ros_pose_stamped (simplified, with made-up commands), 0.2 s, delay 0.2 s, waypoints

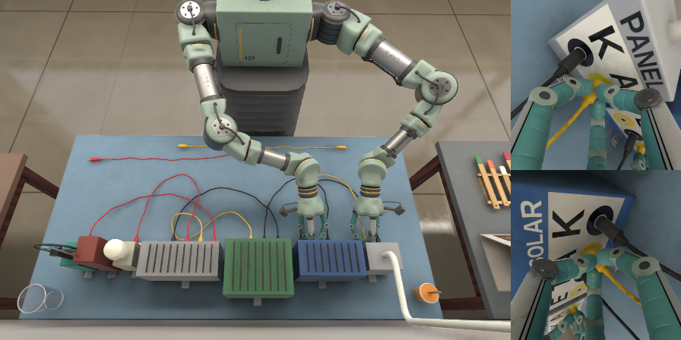R 645 173 55, 78 17 -61, -63 25 -73, 6, tips 0 -7 144, 11 2 146, -13 5 146. L 647 341 55, 80 0 -60, 60 0 80, 7, tips 0 8 144, 12 -5 146, -13 -5 146. Base. Camera 860 -24 1007, -44 1 -90, 0 100 1
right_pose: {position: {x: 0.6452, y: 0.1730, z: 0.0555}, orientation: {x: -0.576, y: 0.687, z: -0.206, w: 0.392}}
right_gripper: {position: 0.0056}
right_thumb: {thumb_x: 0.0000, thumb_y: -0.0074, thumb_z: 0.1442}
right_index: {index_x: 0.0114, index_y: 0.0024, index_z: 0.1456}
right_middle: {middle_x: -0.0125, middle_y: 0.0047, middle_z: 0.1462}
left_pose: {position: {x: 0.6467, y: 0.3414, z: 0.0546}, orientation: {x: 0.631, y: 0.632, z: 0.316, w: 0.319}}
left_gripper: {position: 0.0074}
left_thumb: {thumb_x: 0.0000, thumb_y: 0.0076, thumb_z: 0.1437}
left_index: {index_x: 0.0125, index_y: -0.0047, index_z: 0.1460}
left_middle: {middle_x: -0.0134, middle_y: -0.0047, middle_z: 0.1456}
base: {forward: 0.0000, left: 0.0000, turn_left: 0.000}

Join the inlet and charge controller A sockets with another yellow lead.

right_pose: {position: {x: 0.6455, y: 0.1732, z: 0.0552}, orientation: {x: -0.579, y: 0.687, z: -0.208, w: 0.388}}
right_gripper: {position: 0.0265}
right_thumb: {thumb_x: 0.0000, thumb_y: -0.0204, thumb_z: 0.1462}
right_index: {index_x: 0.0193, index_y: 0.0133, index_z: 0.1468}
right_middle: {middle_x: -0.0186, middle_y: 0.0109, middle_z: 0.1471}
left_pose: {position: {x: 0.6474, y: 0.3415, z: 0.0542}, orientation: {x: 0.634, y: 0.633, z: 0.315, w: 0.314}}
left_gripper: {position: 0.0163}
left_thumb: {thumb_x: 0.0000, thumb_y: 0.0121, thumb_z: 0.1436}
left_index: {index_x: 0.0164, index_y: -0.0071, index_z: 0.1451}
left_middle: {middle_x: -0.0172, middle_y: -0.0071, middle_z: 0.1446}
base: {forward: -0.0001, left: 0.0000, turn_left: -0.001}
